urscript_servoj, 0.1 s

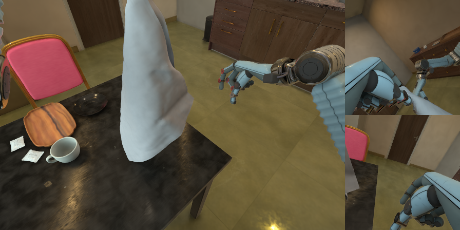R joints 35 42 -6 107 58 -76 17, 573 -149 1023, -10 26 -96, 93 38 0, 28, tips 17 53 128, 16 125 127, 7 70 82, -9 63 72, -20 61 63. L joints 76 45 -2 75 109 -101 -33, 506 101 1307, 1 -26 -97, -4 96 -26, 0, tips 19 -80 126, 18 -93 127, 6 -63 74, -10 -65 58, -22 -63 51. Torso joints 419. Head 3 46. Camera 119 4 1378, 69 4 -72, 5 -100 0
servoj([0.6122, 0.7308, -0.1105, 1.8649, 1.0161, -1.3199, 0.2997]) # right
rq_move(189) # right
set_thumb([0.017, 0.053, 0.128]) # right
set_index([0.016, 0.125, 0.127]) # right
set_middle([0.007, 0.070, 0.082]) # right
set_ring([-0.009, 0.063, 0.072]) # right
set_little([-0.020, 0.061, 0.063]) # right
servoj([1.3181, 0.7826, -0.0425, 1.3039, 1.9083, -1.7679, -0.5761]) # left
rq_move(255) # left
set_thumb([0.019, -0.080, 0.126]) # left
set_index([0.018, -0.093, 0.127]) # left
set_middle([0.006, -0.063, 0.074]) # left
set_ring([-0.010, -0.065, 0.058]) # left
set_little([-0.022, -0.063, 0.051]) # left
set_torso([0.419])
set_head([0.0528, 0.8026])

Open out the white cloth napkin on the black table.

servoj([0.6371, 0.6596, -0.1878, 1.9220, 0.8849, -1.3370, 0.4499]) # right
rq_move(186) # right
set_thumb([0.016, 0.053, 0.128]) # right
set_middle([0.007, 0.069, 0.082]) # right
set_thumb([0.018, -0.102, 0.116]) # left
set_index([0.022, -0.070, 0.117]) # left
set_middle([0.008, -0.063, 0.072]) # left
set_little([-0.021, -0.063, 0.051]) # left
set_head([0.0541, 0.8029])
